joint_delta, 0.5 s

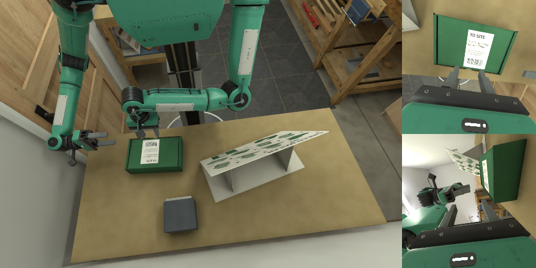R joints -22 31 13 85 122 -99 -19, 309 -350 144, 7 100 0, 0 0 -100, 60. L joints 29 -6 -77 98 24 -108 78, 319 -171 152, 7 -1 -100, -10 -99 0, 47. Torso joints 924. Base. Camera 732 31 876, -46 1 -89, 13 99 -6

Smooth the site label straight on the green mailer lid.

R502500500497500499499500 L530565472661529425572513 B500500500
